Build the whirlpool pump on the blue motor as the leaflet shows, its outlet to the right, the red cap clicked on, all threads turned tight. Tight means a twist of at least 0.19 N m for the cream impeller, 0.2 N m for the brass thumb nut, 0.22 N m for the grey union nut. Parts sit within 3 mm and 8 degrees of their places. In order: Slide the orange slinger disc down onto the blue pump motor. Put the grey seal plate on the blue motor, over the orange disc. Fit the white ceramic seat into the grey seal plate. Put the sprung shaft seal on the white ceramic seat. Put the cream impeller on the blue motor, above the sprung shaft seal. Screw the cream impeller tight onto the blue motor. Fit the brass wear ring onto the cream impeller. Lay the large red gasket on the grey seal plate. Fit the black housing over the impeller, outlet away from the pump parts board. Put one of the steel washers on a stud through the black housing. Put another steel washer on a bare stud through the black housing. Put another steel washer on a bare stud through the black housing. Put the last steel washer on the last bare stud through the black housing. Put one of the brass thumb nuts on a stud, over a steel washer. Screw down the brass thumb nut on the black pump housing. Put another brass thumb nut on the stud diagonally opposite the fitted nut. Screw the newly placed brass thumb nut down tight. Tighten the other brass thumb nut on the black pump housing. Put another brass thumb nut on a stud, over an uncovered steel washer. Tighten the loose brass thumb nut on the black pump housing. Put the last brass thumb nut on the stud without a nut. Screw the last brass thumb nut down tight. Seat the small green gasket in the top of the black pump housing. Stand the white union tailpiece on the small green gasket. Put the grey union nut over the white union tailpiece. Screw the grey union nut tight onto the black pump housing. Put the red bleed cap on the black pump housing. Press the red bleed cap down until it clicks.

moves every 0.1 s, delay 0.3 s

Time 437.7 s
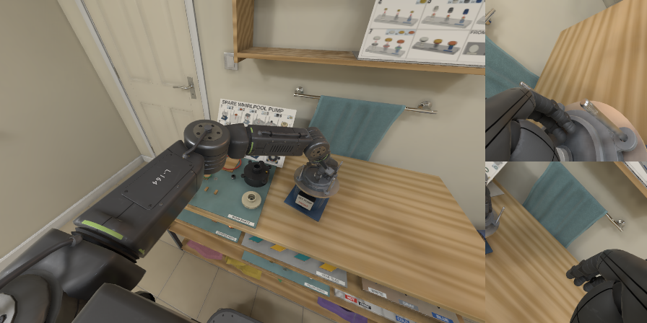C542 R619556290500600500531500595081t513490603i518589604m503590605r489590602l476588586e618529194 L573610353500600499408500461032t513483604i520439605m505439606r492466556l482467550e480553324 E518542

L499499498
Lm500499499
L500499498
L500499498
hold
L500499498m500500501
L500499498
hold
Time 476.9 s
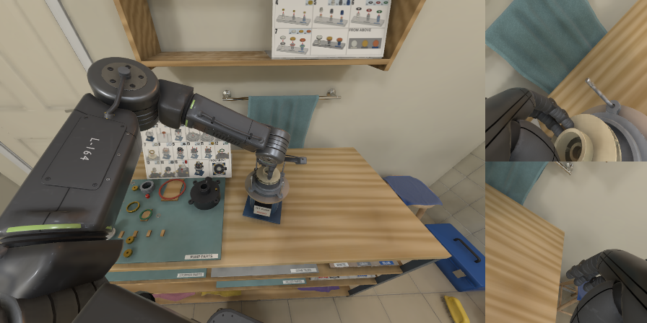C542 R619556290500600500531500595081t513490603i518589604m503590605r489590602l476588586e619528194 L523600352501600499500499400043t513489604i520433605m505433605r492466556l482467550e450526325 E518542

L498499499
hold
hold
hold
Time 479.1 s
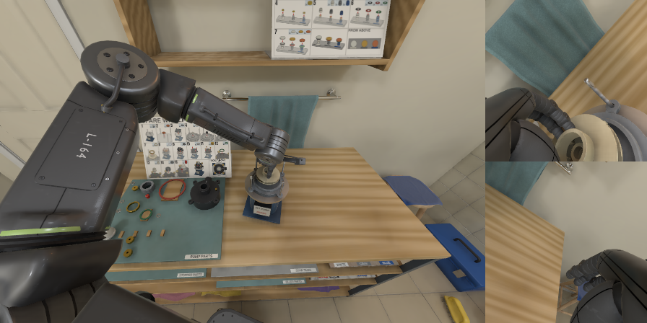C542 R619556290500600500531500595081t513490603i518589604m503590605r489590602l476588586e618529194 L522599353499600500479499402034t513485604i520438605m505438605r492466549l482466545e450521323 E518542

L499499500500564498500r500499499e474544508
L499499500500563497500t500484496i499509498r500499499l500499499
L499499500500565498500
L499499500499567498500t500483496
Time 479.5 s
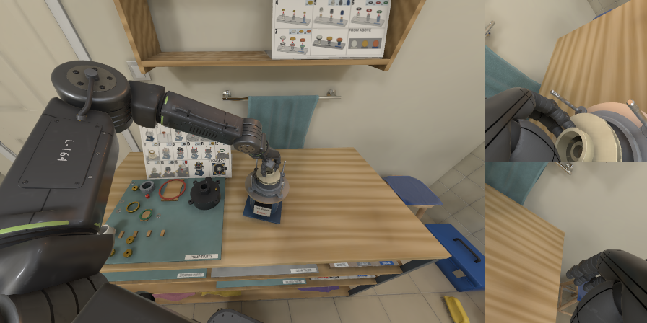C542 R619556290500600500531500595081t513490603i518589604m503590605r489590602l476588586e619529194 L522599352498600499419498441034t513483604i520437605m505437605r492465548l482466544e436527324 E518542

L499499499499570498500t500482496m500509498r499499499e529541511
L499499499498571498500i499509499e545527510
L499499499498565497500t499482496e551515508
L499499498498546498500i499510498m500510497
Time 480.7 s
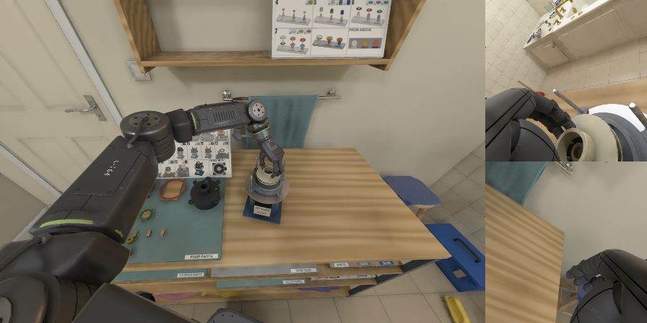C542 R619556290500600500531500595081t513490603i518589604m503590605r489590602l476588586e619529194 L522599353500600500431500572034t513484604i520438606m505437605r491464547l481465543e448550330 E518542

Lt500501500i500499500m500499500
Lt500501500i500499500m500498500
Lt500501500i500498500m500498500
Lt500502500i500497500m500497500
Lt499504500i500496500m500497500
Lt499503500
Lr500502502l501502502
Lr500501503l500501502
L498499499500496500500t500499500r500502506l500501504
L498499499500484500500r500500504l500501503
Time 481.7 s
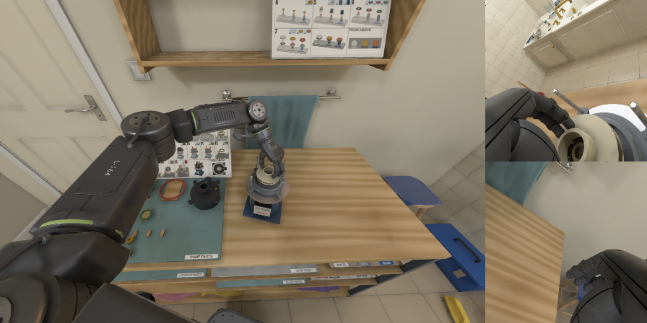C542 R619556290500600500531500595081t513490603i518589604m503590605r489590602l476588586e619529194 L523599352500600500431500573043t513489605i520433605m505433605r491464547l481465543e448550330 E518542

L498499499500468500500l501502503e472491497
L498500500500450500500i500501500r500500502l501501503
L498499499501437499500l501501502e458473491
L499499499501430499500r500500502
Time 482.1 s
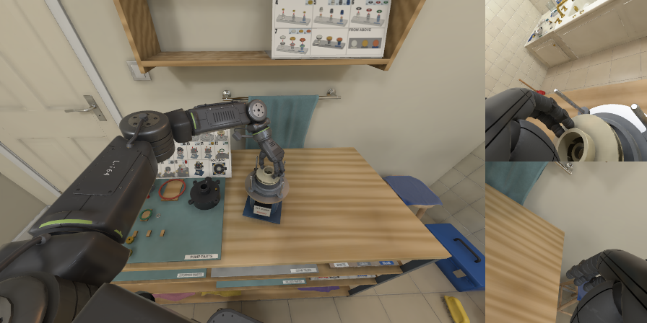C542 R619556290500600500531500595081t513490603i518589604m503590605r489590602l476588586e618529194 L523599352500600500428500570044t513489605i520432605m505433605r491466552l481466546e447550330 E518542

L499499498501430498500l500500501e482444485
L499499498500434497500r500500501
L499499498500440497500i499499500e514439484
L498500497499441498500e515464491
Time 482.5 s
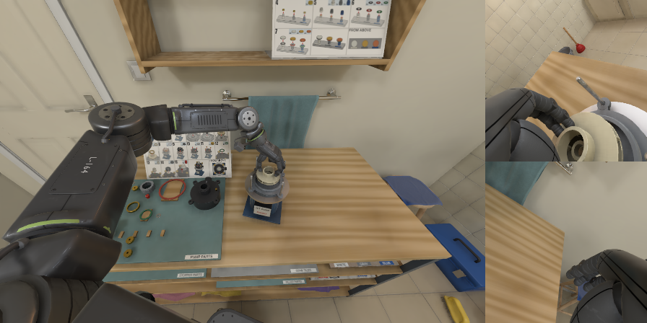C542 R619556290500600500531500595081t513490603i518589604m503590605r489590602l476588586e619529194 L522600353498600501402498519043t513488605i521433605m505433605r491466554l482468549e435543328 E518542

L499499498500437498500e515492500
L499499500501430499500
L500499502502425498500m500501500
L500499502502423499500m500501500e554495502
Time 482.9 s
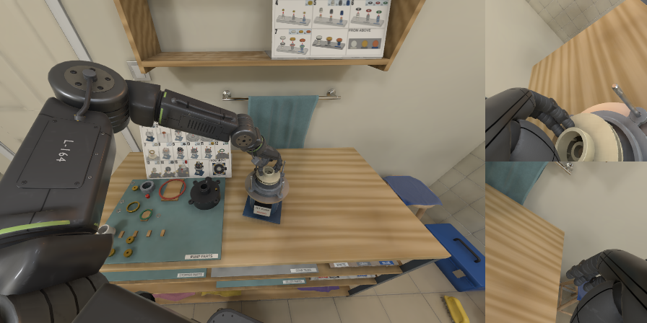C542 R619556290500600500531500595081t513490603i518589604m503590605r489590602l476588586e619529194 L522600353498600500412499453043t513488605i520433605m505432605r491466555l482468550e436525323 E518542

L500499501502422500500e568485495
L500498500502429501500i500499500e568484491
L499498498502449501500
hold
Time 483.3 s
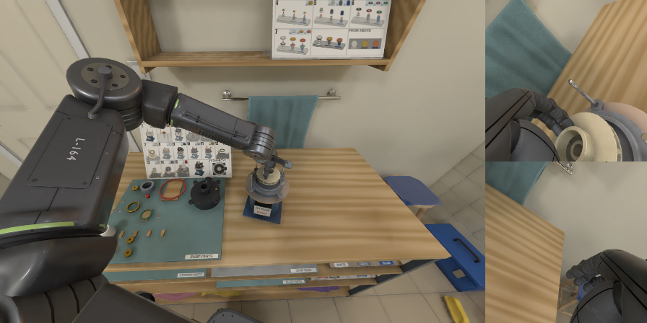C542 R619556290500600500531500595081t513490603i518589604m503590605r489590602l476588586e619529194 L523600352500600498466499406043t513488605i520433605m505433605r491466555l482468550e445525324 E518542

Li500501500
Li500501500
L499500499500498500500
hold
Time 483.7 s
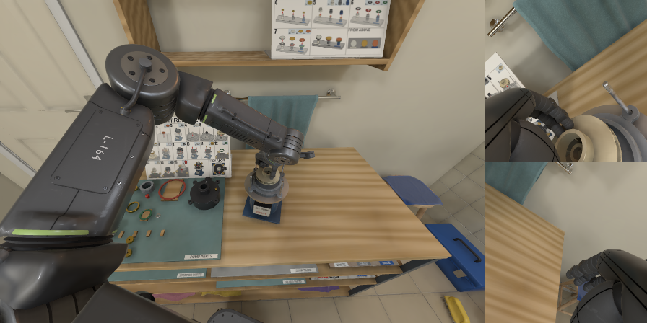C542 R619556290500600500531500595081t513490603i518589604m503590605r489590602l476588586e618529194 L522599353500600500527500404043t513488605i520432605m505433605r491466555l482468550e460521322 E518542

hold
hold
L498499499t500496500i500504500m500504500
Lt500495500i500505500m500505500
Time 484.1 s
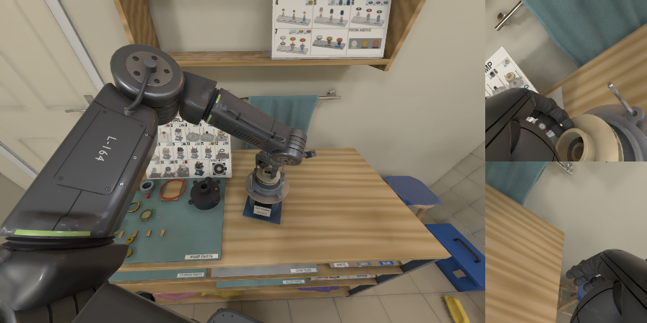C542 R619556290500600500531500595081t513490603i518589604m503590605r489590602l476588586e619529194 L523599353500600500531500405043t513488605i520433605m505433605r491466555l482468550e462521322 E518542

Li500505500m500505500
Lt500494499
Lt501479495i499510498m500509497r500500499l500499499
Lt503466488i498517496m499516495r500500498l501500498
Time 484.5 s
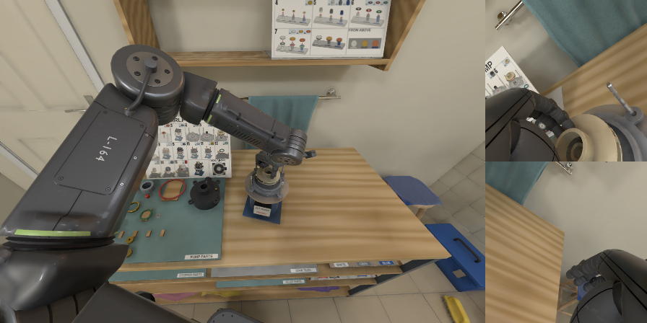C542 R619556290500600500531500595081t513490603i518589604m503590605r489590602l476588586e619529194 L522599352500600500531500405038t513486605i520436605m505436605r491466555l482468550e462521322 E518542

L499499500500504500500t504466487i498517495m499516494
L499499500500514500500t504469489r500500498l501499498
L498499500500528500500t503473492i499515497m500513496r500500498l501500498e479497501
L498499500500547500500t502478494i499512498m501511497r500500498
L498499500500561500500t501483496i500509499m501508498r500500498l500500498
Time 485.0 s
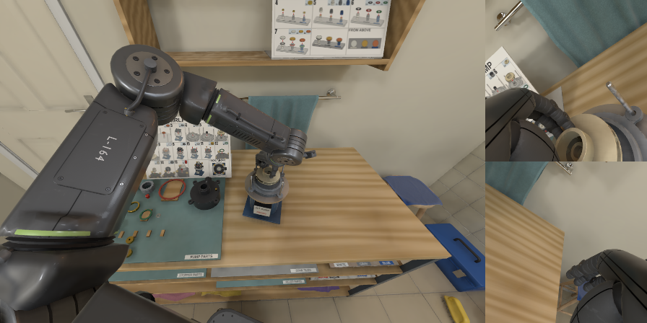C542 R619556290500600500531500595081t513490603i518589604m503590605r489590602l476588586e618529194 L522600352500600500529500404033t512483604i519438605m504438605r491466553l482467548e462521322 E518542

L499500499500571500500t500488498i499506499m501505499r500500498l500500498e439515505
L499500499500574499500t499491498i500504499m501504499r500500498
L498500499500572499500t499493499m501502500r500499498l500499498e448527504
L498500499500569499500t499494499i500503499l500499499
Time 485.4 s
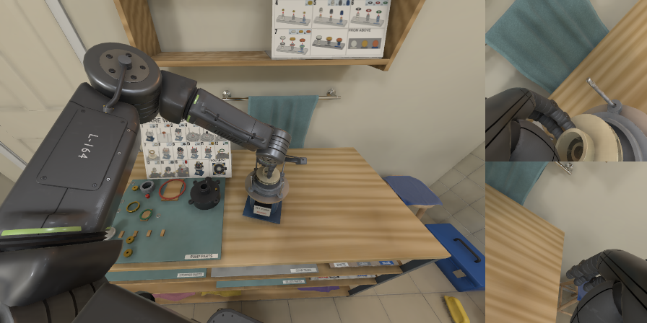C542 R619556290500600500531500595081t513490603i518589604m503590605r489590602l476588586e619529194 L522599353499600500483500402033t513484605i520438605m505438605r491466551l482467546e453521323 E518542

L499499500500566498500t500491499i499505499m500505499l500499500e468538506
L499499500500565498500t500486497i499508499m500508498
L499499500500566498500t501480495i499511498m500511497r500499499l500499500
L499499500499570498500i499511498l500499499
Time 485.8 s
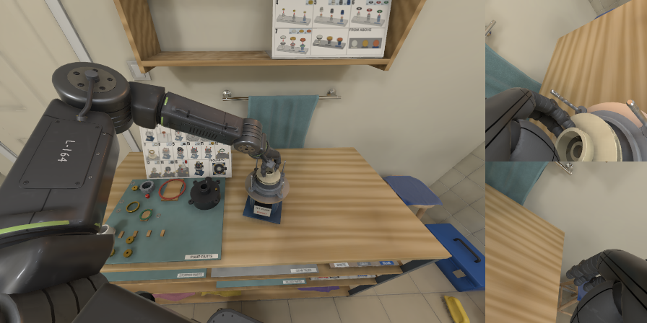C542 R619556290500600500531500595081t513490603i518589604m503590605r489590602l476588586e619529194 L522599352498600499420498441035t513484604i520437605m505437605r492465549l482466544e437527324 E518542

L499499499499574498500m500509497
L499499499498577497500t500483496i498510498r500500499e542538511
L499499498497568497500t499484497i498509499m500508498e548522508
L499499498497546497500t499485497
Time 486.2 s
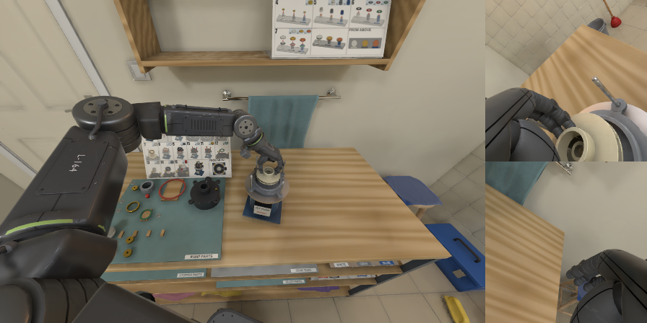C542 R619556290500600500531500595081t513490603i518589604m503590605r489590602l476588586e619529194 L522599353497600501400497506033t514483604i521437605m505438605r492464548l482465544e433541327 E518542

L499499498498525498500
Lt499486497i499508498m500507498
Lt499488498i499507499m500506499r500499499
Lt499490498i499506499m500505499
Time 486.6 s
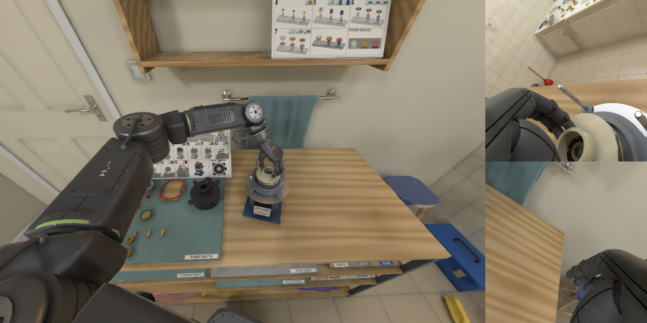C542 R619556290500600500531500595081t513490603i518589604m503590605r489590602l476588586e618529194 L522600353500600500425500566034t514484605i520437606m505438605r492464547l482465543e444550330 E518542

hold
Lt499494499i500503499m500503499
Lt500499500i500501500m500501500r500501500
Lt500501500i500499500m500499500
Lt500501500i500498500m500498500
Lt500501500i500498500m500497500
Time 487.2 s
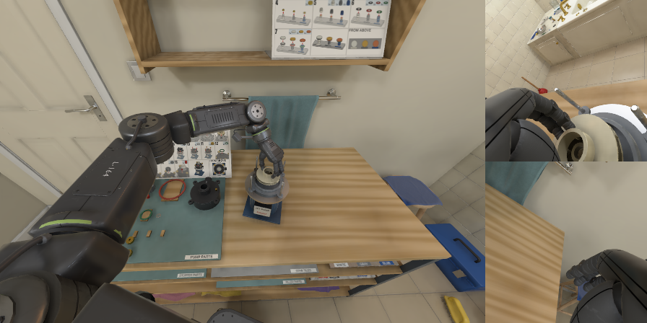C542 R619556290500600500531500595081t513490603i518589604m503590605r489590602l476588586e619529194 L522600352500600500428501570035t513485605i520437605m505438605r492464547l482465543e446551330 E518542

Lt500502500i500497500m500497500
Lt500503500i500497500m500497500
hold
Lr500502502l501502502
Lr500501505l500501502
L499499499500494500500t499500500r500501504l500502505
L499499499500481500500r500500503
L498499500501464500500r500500502l500500502e470488496
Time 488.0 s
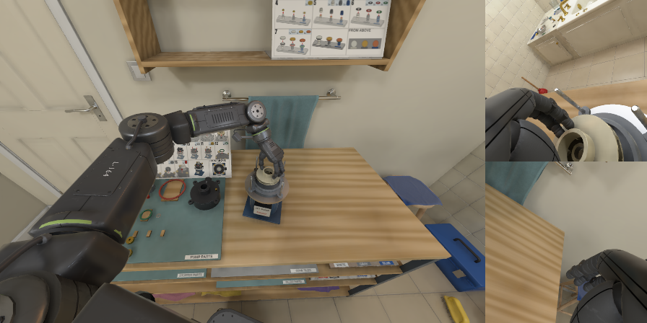C542 R619556290500600500531500595081t513490603i518589604m503590605r489590602l476588586e619529194 L522600352500600500428501570044t513489605i520433605m505433606r492465547l482465543e446551330 E518542

L498500500501447500500t500499500l501500501
L498500499501435500500r500500502l501500501
L499499498500428499500e471454487
L499499498500428498500r500500502l500500502e491436484
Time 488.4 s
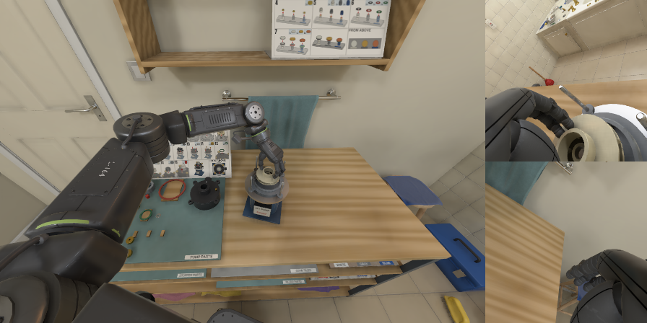C542 R619556290500600500531500595081t513490603i518589604m503590605r489590602l476588586e619529194 L523600352500600500419500558044t512489605i520433605m505433606r492466552l482467548e443550329 E518542

L499499498500434497500e507434484
L499499497500440497500e512452488
L499499498500440498500r500500501e513482497
L499499499501435498500m501500500
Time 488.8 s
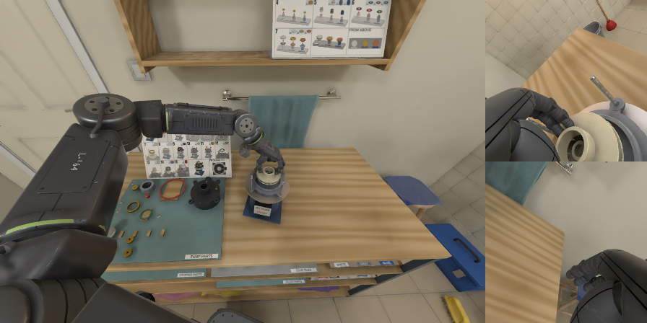C542 R619556290500600500531500595081t513490603i518589604m503590605r489590602l476588586e619529194 L523599353497600501400497490043t513489605i520433605m505433605r492466554l482467549e434537326 E518542

L499499501502428498500
L499499502502424499500e548494503
L500499501502422499500e564485497
L500499500502422500500m499500500e576477489
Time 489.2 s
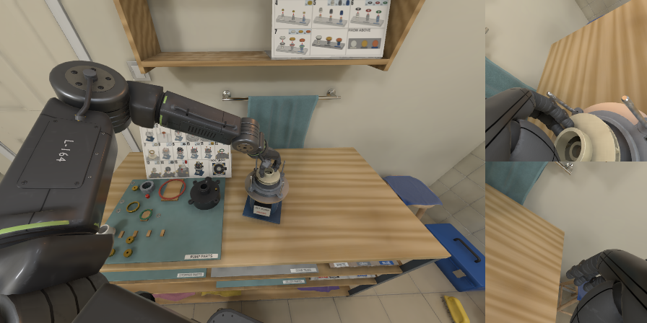C542 R619556290500600500531500595081t513490603i518589604m503590605r489590602l476588586e619529195 L522600352498600499426498432043t513488605i520433605m505433605r492466555l482467550e437527324 E518542

L500499498502434501500
L499498498502456501500
L498498498501477501500
hold
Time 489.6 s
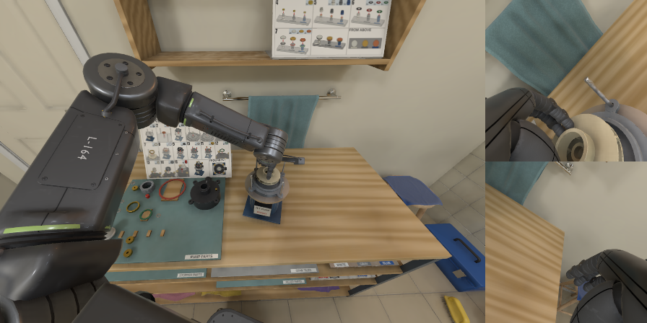C542 R619556290500600500531500595081t513490603i518589604m503590605r489590602l476588586e619529194 L523600353501600499497499400043t513488605i520433605m506433605r492466555l482467550e453523324 E518542

hold
hold
hold
L500500499
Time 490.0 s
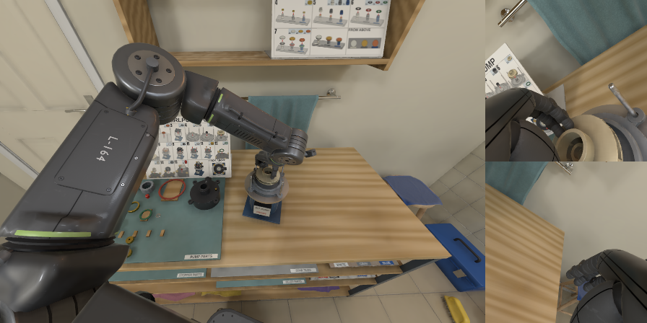C542 R619556290500600500531500595081t513490603i518589604m503590605r489590602l476588586e618529194 L522599353500600500535500406043t513488605i520433605m505433605r492466555l482467550e463521322 E518542

Lt500497500i500503500m500503500e503498498
Lt500495500i500505500m500505500
Li500505500
Li500502500m500502500
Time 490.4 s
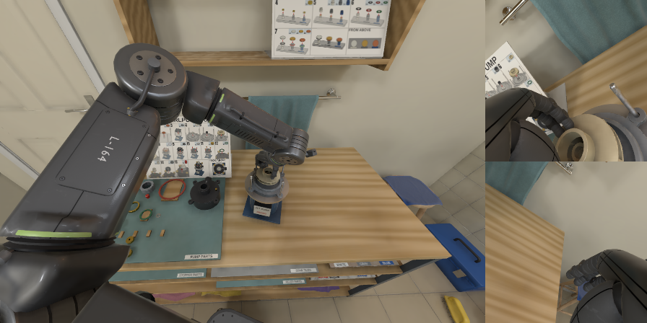C542 R619556290500600500531500595081t513490603i518589604m503590605r489590602l476588586e619529194 L522599353500600500535500407043t513488605i520433605m505433605r492466555l482467550e463521322 E518542

Lt501482496i499508499m500508498r500500499l500500499
Lt503469489i498515496m500514495r500500497l500500498
L499499499500502500500t504465486i498517495m500517493l501500498
L498499500500512500500t503471490i499514496m500514495l501500498
L498499500500524500500t502473492i499514497m500514496r500500498l501500498
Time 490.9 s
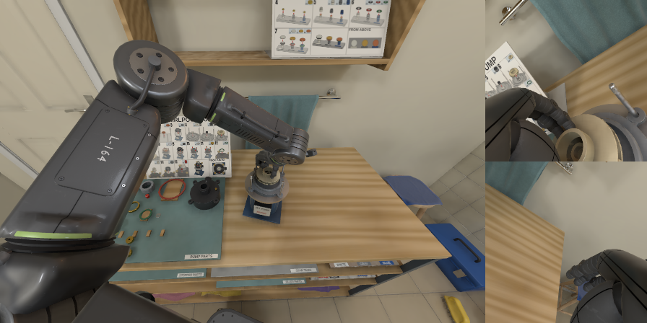C542 R619556290500600500531500595081t513490603i518589604m503590605r489590602l476588586e619529194 L522599353500600500535500406035t513485605i520437605m505437605r492466555l482467550e464520321 E518542

L498499500500540500500t501478494i499511498m500511497r500500498
L499499500500553499500t500483496i499508499m500508498r500500498l500500498
L499499500500562499500t500487498i499506499m500506499r500500498l500500498e444512507
L499499499500566499500t500490498i499504499m500505499r500500498
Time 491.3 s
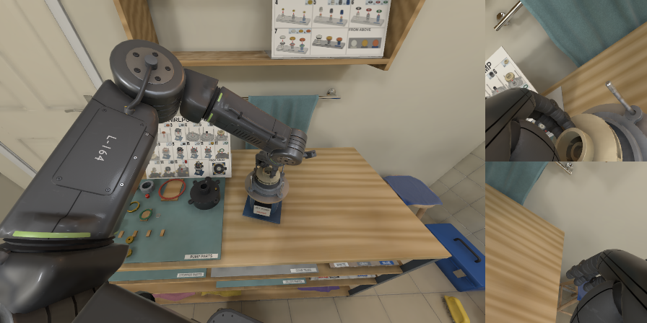C542 R619556290500600500531500595081t513490603i518589604m503590605r489590602l476588586e618529194 L522599353499600500527500404032t513483604i520438605m505438605r492466552l483467548e462520321 E518542

L498499499500568499500t500492499i499503500m500503500r500500498l500500498e445521505
L498499499500568499500t500494499i500502500r499499499l500499499e453523503
L498499499500567499500t500492499i500504500m500504499
L499499500501565498500t500490498i500506499m500506498e470537506
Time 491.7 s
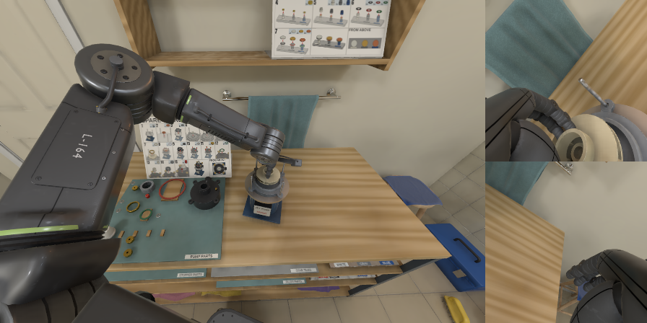C542 R619556290500600500531500595081t513490603i518589604m503590605r489590602l476588586e619529194 L523599353499600500469499405034t513484605i520438605m505438605r492466550l482467545e447522323 E518542

L499499500501564498500t500489498i499507499m500507498r500499499l500499499
L499499500500565498500t500489498
L498499500499567498500t500487498
L499499500499568498500m500507498r500499499
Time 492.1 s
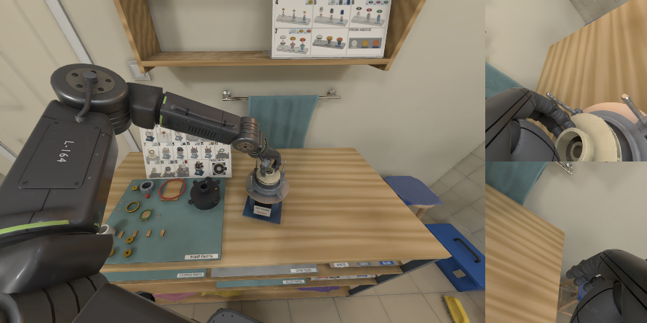C542 R619556290500600500531500595081t513490603i518589604m503590605r489590602l476588586e619529194 L522600352498600499415498448034t513484605i520437606m505437605r491465549l482466544e435529324 E518542

L499499499498569497500t499487497e537535511
L499499499498567498500t498488498
L499499499498553498500t498490498i499506499m501506499
hold
